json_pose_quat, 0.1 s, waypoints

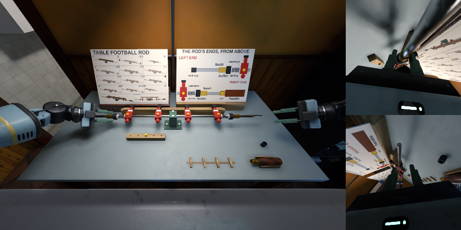R 479 -488 1034, 38 72 -58, -67 -21 -71, 34. L 535 337 975, 42 -71 -57, 80 0 59, 34. Base. Head 0 46. Camera 112 0 1430, 69 0 -72, 0 -100 0
{"right": {"position": [0.479, -0.488, 1.034], "rotation": [0.456, -0.779, 0.429, 0.006], "gripper": 0.034}, "left": {"position": [0.535, 0.337, 0.975], "rotation": [0.462, 0.704, 0.537, -0.052], "gripper": 0.034}, "base": [0.000, 0.000, 0.000], "head": [-0.001, 0.807]}

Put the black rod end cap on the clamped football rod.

{"right": {"position": [0.469, -0.483, 1.024], "rotation": [0.440, -0.852, 0.282, -0.037]}, "left": {"position": [0.536, 0.338, 0.976], "rotation": [0.464, 0.703, 0.536, -0.055]}, "base": [-0.001, 0.000, 0.000]}
